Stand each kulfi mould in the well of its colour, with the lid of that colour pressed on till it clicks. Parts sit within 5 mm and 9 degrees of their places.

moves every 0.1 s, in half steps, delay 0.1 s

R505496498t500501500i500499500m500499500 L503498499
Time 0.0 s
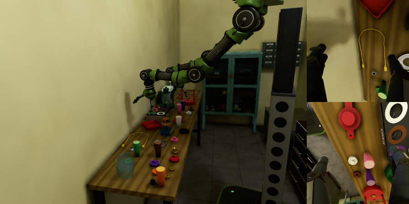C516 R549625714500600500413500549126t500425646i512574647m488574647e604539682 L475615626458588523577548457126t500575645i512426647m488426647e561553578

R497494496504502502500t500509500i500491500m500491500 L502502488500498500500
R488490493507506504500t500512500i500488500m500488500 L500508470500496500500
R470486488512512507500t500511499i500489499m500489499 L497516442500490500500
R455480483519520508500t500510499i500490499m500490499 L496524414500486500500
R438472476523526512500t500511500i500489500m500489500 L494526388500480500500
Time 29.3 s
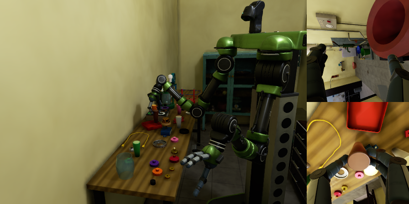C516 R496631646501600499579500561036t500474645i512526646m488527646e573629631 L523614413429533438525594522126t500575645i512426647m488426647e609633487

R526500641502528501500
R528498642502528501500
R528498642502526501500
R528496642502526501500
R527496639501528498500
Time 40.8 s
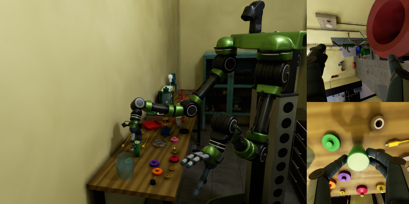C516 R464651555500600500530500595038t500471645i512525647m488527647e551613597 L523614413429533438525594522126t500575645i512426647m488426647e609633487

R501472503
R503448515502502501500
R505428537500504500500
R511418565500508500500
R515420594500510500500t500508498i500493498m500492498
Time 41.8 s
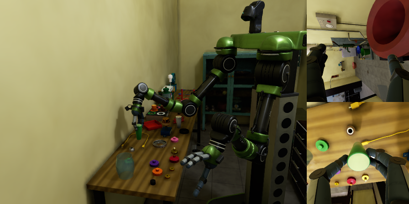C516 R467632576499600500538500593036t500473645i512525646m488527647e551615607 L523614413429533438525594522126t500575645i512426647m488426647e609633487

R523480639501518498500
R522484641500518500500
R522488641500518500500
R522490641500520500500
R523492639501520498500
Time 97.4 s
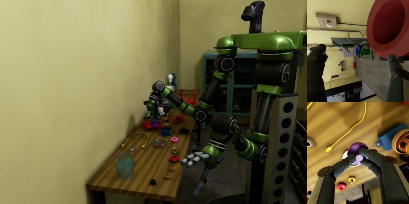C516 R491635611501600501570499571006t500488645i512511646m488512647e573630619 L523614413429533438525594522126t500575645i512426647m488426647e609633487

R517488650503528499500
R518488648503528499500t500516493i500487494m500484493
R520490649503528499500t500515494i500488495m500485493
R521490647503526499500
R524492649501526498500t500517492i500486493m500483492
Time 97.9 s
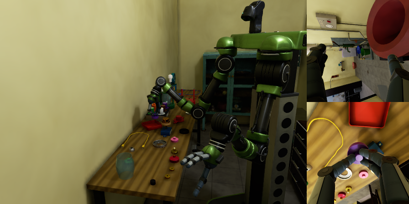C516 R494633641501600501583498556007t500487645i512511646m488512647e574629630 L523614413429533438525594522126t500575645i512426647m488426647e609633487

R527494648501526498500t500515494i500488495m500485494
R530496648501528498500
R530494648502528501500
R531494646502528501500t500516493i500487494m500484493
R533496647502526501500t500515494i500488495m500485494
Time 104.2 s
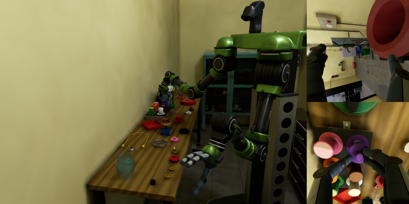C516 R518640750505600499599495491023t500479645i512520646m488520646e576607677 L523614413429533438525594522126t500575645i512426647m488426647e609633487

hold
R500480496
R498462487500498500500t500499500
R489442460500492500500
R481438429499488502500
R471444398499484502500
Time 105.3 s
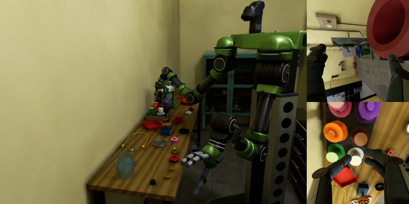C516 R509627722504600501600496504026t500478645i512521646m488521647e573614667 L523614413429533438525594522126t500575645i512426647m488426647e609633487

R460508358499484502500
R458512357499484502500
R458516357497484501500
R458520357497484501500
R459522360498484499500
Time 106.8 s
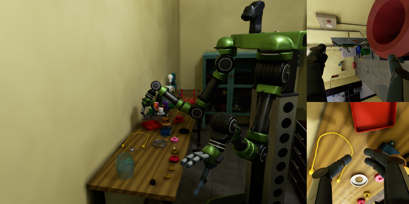C516 R483640636502600501593498537026t500478645i512521646m488521647e571628627 L523614413429533438525594522126t500575645i512426647m488426647e609633487

R458524362499484502500
R459522360499484502500
R458522362499484502500
R459522360499484502500
R459522360499484502500
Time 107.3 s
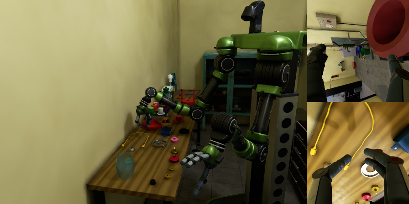C516 R474645608502600501588498548026t500478645i512521646m488521647e567627617 L523614413429533438525594522126t500575645i512426647m488426647e609633487

R459520360499484502500
R459520360499484502500
R459520360497484501500
R459520360499484502500
R459520360496484503500
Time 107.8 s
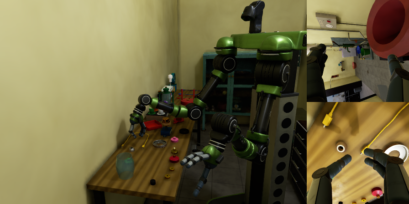C516 R465649579502600501582498557026t500478645i512521646m488521647e560622606 L523614413429533438525594522126t500575645i512426647m488426647e609633487

R461520361498484504500
R462518364498484504500
R464516367499486502500
R468512381499488502500
R475510398
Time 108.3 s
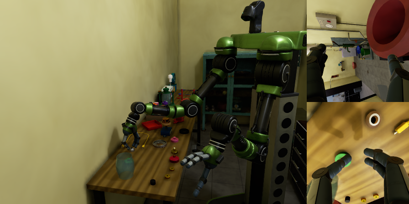C516 R457654551501600501575499566026t500478645i512521646m488521647e551611594 L523614413429533438525594522126t500575645i512426647m488426647e609633487

R482506423
R488502446
R495500470
R498498487
hold
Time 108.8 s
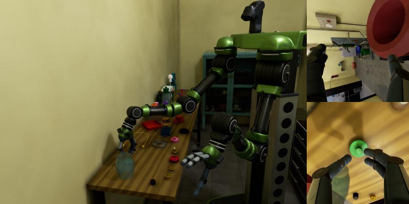C516 R453655537500600501574499567026t500478645i512521646m488521647e545601585 L523614413429533438525594522126t500575645i512426647m488426647e609633487

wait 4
R502498505
hold
hold
R502498505
R503498504
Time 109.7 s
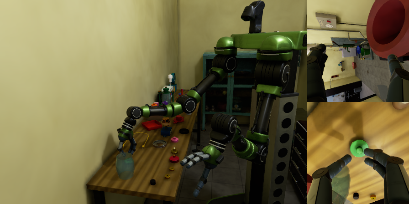C516 R453655537500600500574500567026t500478645i512521646m488521647e545601585 L523614413429533438525594522126t500575645i512426647m488426647e609633487

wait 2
R504510502
R503522504
R503536504
R503540504499498502500t500503500i500497500m500496500
R503538504t500504500i500496500m500495500
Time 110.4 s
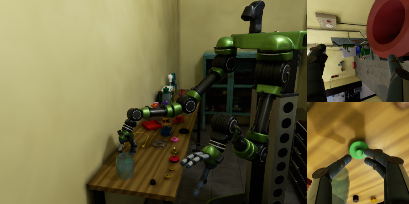C516 R453659537500600500574500567026t500478645i512521646m488521647e545602585 L523614413429533438525594522126t500575645i512426647m488426647e609633487

R503530504
Rt500504500i500496500m500495500
Rt500504500i500496500m500495500
Rt500504500i500496500m500495500
Rt500504500i500496500m500495500
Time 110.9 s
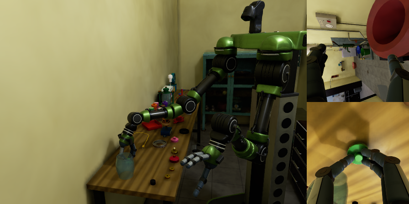C516 R453664537500600500573500568013t500484645i512515646m488514647e545602585 L523614413429533438525594522126t500575645i512426647m488426647e609633487

Rt500499500i500496500m500499500
Ri500496500
R502500501t500501499i500501500m500498499
Rt500511496i500496498m500492497
Rt500519492i500490495m500487494
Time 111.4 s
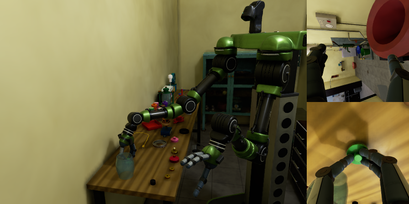C516 R453664537500600500573500568011t500484645i512512646m488512647e545602585 L523614413429533438525594522126t500575645i512426647m488426647e609633487

Rt500520491i500486494m500484494
R503488504i500486494m500484493
R503470506498502499500t500518491i500485494m500483493
R504450522498504499500t500519491
R509430548499508497500
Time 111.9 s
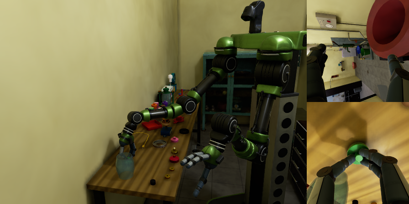C516 R453662537500600500573500568007t500487644i512511646m488512646e545602585 L523614413429533438525594522126t500575645i512426647m488426647e609633487

R514424580501512498500i500485493m500482492
R518428607501514498500i500484493
R523442626501514498500t500520491
R525454636501514498500
R526464641501514498500
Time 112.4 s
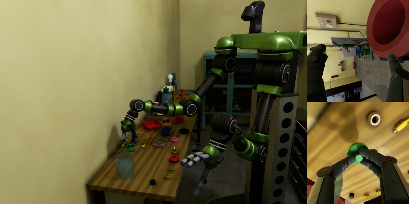C516 R456648555500600500579500562007t500487644i512511646m488511646e549609593 L523614413429533438525594522126t500575645i512426647m488426647e609633487

R528472642501514498500
R529476645501514498500
R529480645501512498500
R529482645501512498500
R527484644503512499500
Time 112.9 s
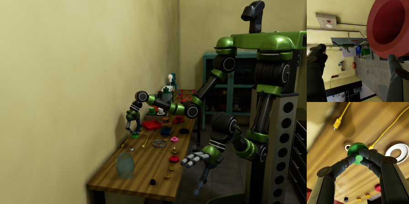C516 R461643584501600500584499554006t500487644i512511646m488511646e555618606 L523614413429533438525594522126t500575645i512426647m488426647e609633487

R527486644503512499500
R528486642503512499500
R530488643501512498500
R530488643501510498500
R529488645501510498500
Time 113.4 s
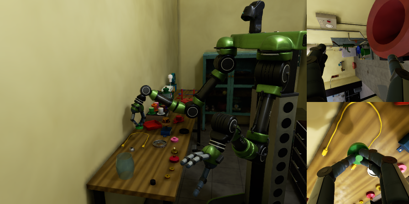C516 R466640613501600501589499546006t500487644i512511646m488511646e559622617 L523614413429533438525594522126t500575645i512426647m488426647e609633487

R529488645501510498500
R530488643501510498500
R530488643503510499500
R530486643503510499500
R530486643503510499500
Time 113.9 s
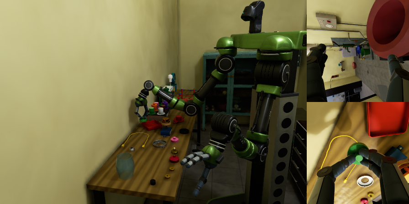C516 R472638642502600501592498540006t500487644i512511646m488511646e561622629 L523614413429533438525594522126t500575645i512426647m488426647e609633487

R530486643500510500500
R530486643500508500500
R530486643501510498500
R531486641501510498500
R531484641501512498500
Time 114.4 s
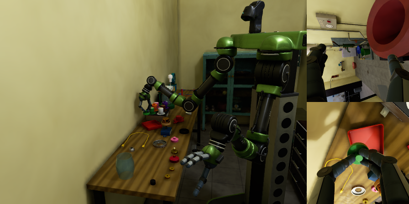C516 R478636671503600501594497534006t500487644i512511646m488511646e561619641 L523614413429533438525594522126t500575645i512426647m488426647e609633487

R531486641501512498500
R531486641501514498500
R530488639501514498500
R530490627
R525490611502508501500
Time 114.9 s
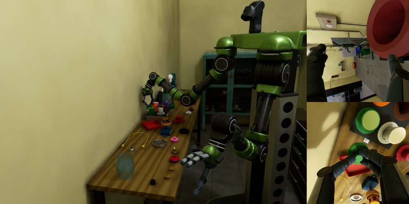C516 R483633700505600500597496525006t500487644i512511646m488511646e561613655 L523614413429533438525594522126t500575645i512426647m488426647e609633487

R521492588502506501500
R517494566
R511496542
hold
hold
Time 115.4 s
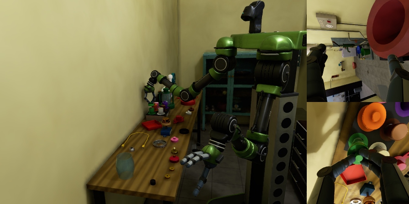C516 R487633716504600501597496522006t500487644i512511646m488511646e561607665 L523614413429533438525594522126t500575645i512426647m488426647e609633487

hold
R503498499
hold
Rt500519491i500483492m500481491
hold
R502498496
R503498495
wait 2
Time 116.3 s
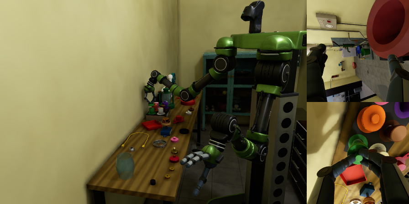C516 R487633716504600501597496522006t500487644i512511646m488511646e561606665 L523614413429533438525594522126t500575645i512426647m488426647e609633487

hold
R504512497
R505528498
R505538498
R503538499
R503532499
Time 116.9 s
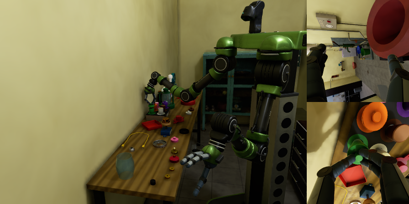C516 R487636716505600501597495522006t500487644i512511646m488511646e562608664 L523614413429533438525594522126t500575645i512426647m488426647e609633487

R503528499
hold
hold
R504504497
hold
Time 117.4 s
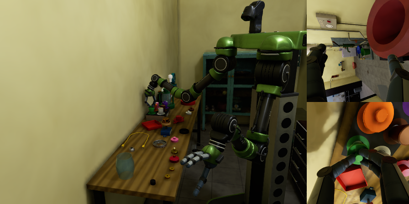C516 R487641716504600501597496522006t500487644i512511646m488511646e563609663 L523614413429533438525594522126t500575645i512426647m488426647e609633487

hold
R504518497
R504530497
R505542496
R506550497t500520490i500485493m500482492
R506552497
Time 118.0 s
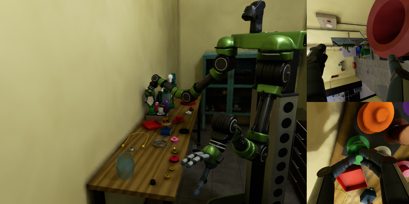C516 R487641716503600502598497522006t500488644i512511646m488512646e563609663 L523614413429533438525594522126t500575645i512426647m488426647e609633487

R505550498
hold
hold
R505530498
R503514499t500515494i500488496m500486496
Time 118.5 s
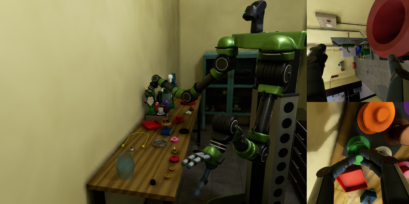C516 R487642716502600502598497522006t500488643i512511645m488512645e563609663 L524614412429533438525594522126t500575645i512426647m488426647e609633487

R503504499t500505498i500496499m500495499
R503496499t500499500i500501500m500501500
R503492499t500498500i500502500m500502500
R503490499t500497500i500503500m500503500
Rt500496500i500504500m500503500
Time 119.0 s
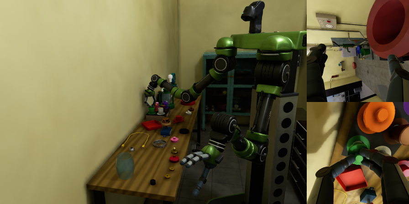C516 R487641716504600501597496522010t500486643i512513646m488514646e563609663 L523614413429533438525594522126t500575645i512426647m488426647e609633487

R503490499m500503500
Rt500499500
hold
R503498499
Rt500499501i500502500m500501500
R504488497t500498501m500502500
R506472494t500498501i500502500
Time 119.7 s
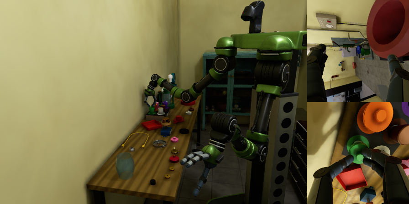C516 R487640716504600501597496522017t500483643i512517646m488518646e563609663 L523614413429533438525594522126t500575645i512426647m488426647e609633487

R513454480500498500500t500497501i500502501m500502501
R525442457500494500500t500497501i500502501
R543442428499492502500
R559450402499490502500i500501500m500501500
R571466388501488503500i500501500
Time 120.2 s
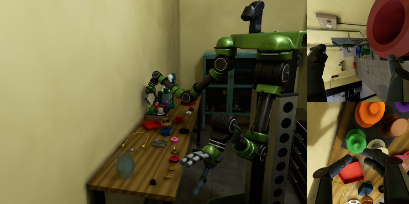C516 R489634712504600501597496524024t500479645i512520646m488520647e564611662 L523614413429533438525594522126t500575645i512426647m488426647e609633487

R578482380502488501500t500499500
R581498378504488502500
R583508379504488502500
R586516378504486502500
R585520380504484502500
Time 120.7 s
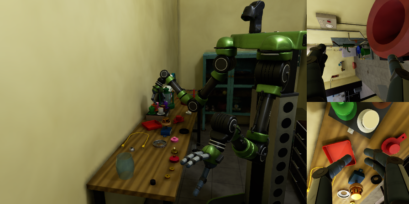C516 R505629688501600504595497532026t500478645i512521646m488521647e574624648 L523614413429533438525594522126t500575645i512426647m488426647e609633487

R585522380504484502500
R582522381502484501500
R581522378502482501500
R577522378500480500500
R570522374500478500500
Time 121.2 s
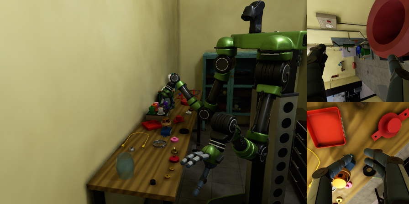C516 R521633664499600507591498542026t500478645i512521646m488521647e591635632 L523614413429533438525594522126t500575645i512426647m488426647e609633487

R562524372497478501500
R548526369496476500500
R535532367496474500500
R517540366495472497500
R500548368495472497500
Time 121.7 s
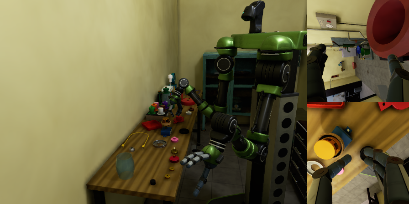C516 R533638637498600506583499556026t500478645i512521646m488521647e608639619 L523614413429533438525594522126t500575645i512426647m488426647e609633487

R484554373493474496500
R474558379492476498500
R468556390492478498500
R469550406494480499500
R473540424494486499500
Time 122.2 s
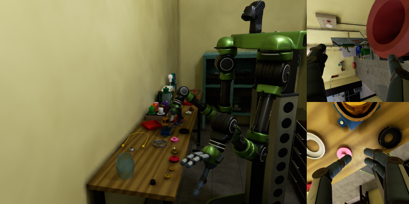C516 R530649612499600502571499570026t500478645i512521646m488521647e616639616 L523614413429533438525594522126t500575645i512426647m488426647e609633487

R479530446496490500500
R487518466
R493510483
hold
hold
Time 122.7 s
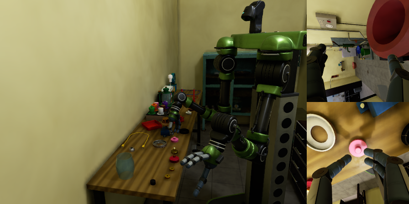C516 R526655600500600500566500575026t500478645i512521646m488521647e614639617 L523614413429533438525594522126t500575645i512426647m488426647e609633487

R502498501500500500500
R502498501
R502500501
R502510501
R501522503
R501536503
R499542502t500503500i500496500m500496500
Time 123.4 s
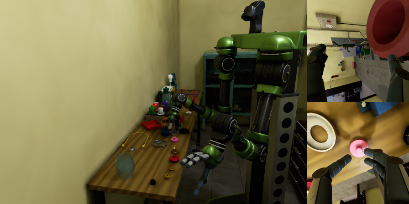C516 R526656600500600500566500575026t500478645i512521646m488521647e615639617 L523614413429533438525594522126t500575645i512426647m488426647e609633487

R500538500t500504500i500495500m500495500
R502530501t500504500m500495500
R502518501t500504500i500495500m500495500
Rt500504500i500495500m500495500
Rt500504500i500495500m500495500
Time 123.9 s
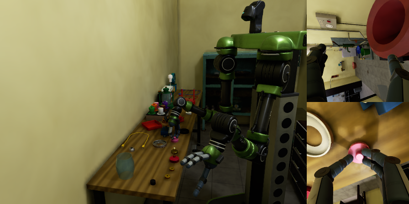C516 R526663600500600500566500575016t500482645i512516646m488516647e618639617 L523614413429533438525594522126t500575645i512426647m488426647e609633487

Rt500504500i500495500m500495500
Rt500501500i500499500m500499500
Rt500508496i500494497m500493497
Rt500517492i500488494m500487494
Rt500522489i500483492m500483492
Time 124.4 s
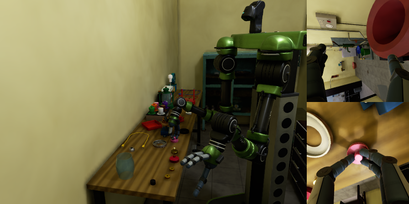C516 R525664600500600500566500575009t500486645i512512646m488512647e618639617 L523614413429533438525594522126t500575645i512426647m488426647e609633487

Rm500483492
hold
R501500503m500483492
hold
hold
R502482505500502500500
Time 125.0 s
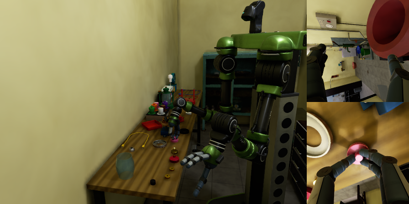C516 R525664600500600500566500575007t500487644i512511646m488511646e618639617 L523614413429533438525594522126t500575645i512426647m488426647e609633487

R506464510500506500500
R515440531500514500500
R527428555498522499500
R538422582499528497500
R543426602499532497500
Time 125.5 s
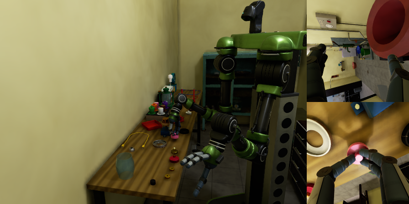C516 R527656604500600500570500571007t500487644i512511646m488511646e617639617 L523614413429533438525594522126t500575645i512426647m488426647e609633487

R540434617501534498500
R535442625501534498500
R527452632501534498500
R518460637503534499500
R509468641504534497500
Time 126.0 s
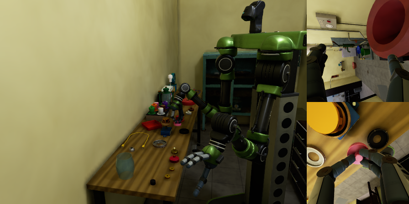C516 R534643626501600499585500553007t500487644i512511646m488511646e615639616 L523614413429533438525594522126t500575645i512426647m488426647e609633487

R500474643505534498500
R495478645504532497500
R489482644503532499500
R484484644503532499500
R480486643503532499500
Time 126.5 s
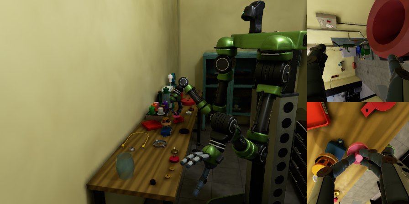C516 R534638655502600500595498532007t500487644i512511646m488511646e603638623 L523614413429533438525594522126t500575645i512426647m488426647e609633487

R475486643503532499500
R472486641503530499500
R468484640503530499500
R465484638500530500500
R460482635500532500500
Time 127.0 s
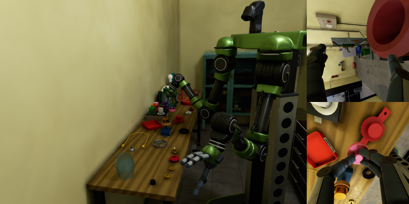C516 R529635684503600500599497510007t500487644i512511646m488511646e592634638 L523614413429533438525594522126t500575645i512426647m488426647e609633487

R455482635498532499500
R453482634498532499500
R449482634497530501500
R447484633499532502500
R444484631499532502500
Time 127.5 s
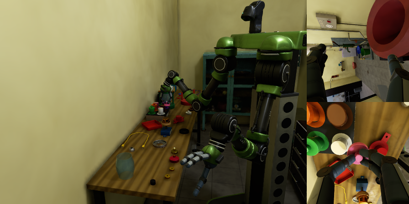C516 R520632711503600497599496488007t500487644i512511646m488511646e581624656 L523614413429533438525594522126t500575645i512426647m488426647e609633487

R443490628500534500500t500519491i500483492m500482492
R441494627503534499500
R442500625504534497500
R443504619505532498500
R449508604505528498500
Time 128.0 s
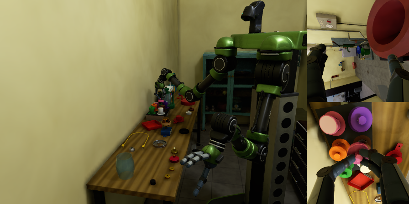C516 R508630738503600495594495466007t500487644i512511646m488511646e571609672 L523614413429533438525594522126t500575645i512426647m488426647e609633487

R455510587505522498500
R465508565505514498500
R474504545504508500500
R485502524
R493500510
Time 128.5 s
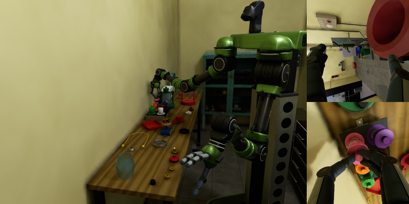C516 R500632755505600496588494452007t500487644i512511646m488511646e564592681 L523614413429533438525594522126t500575645i512426647m488426647e609633487

hold
hold
hold
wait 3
R503496495
hold
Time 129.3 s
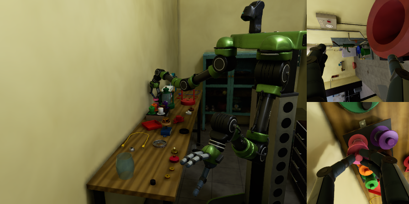C516 R498633757504600497587495452007t500487644i512511646m488511646e563590682 L523614413429533438525594522126t500575645i512426647m488426647e609633487

hold
hold
R503496499
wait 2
R504512497
R506528497
R506538497
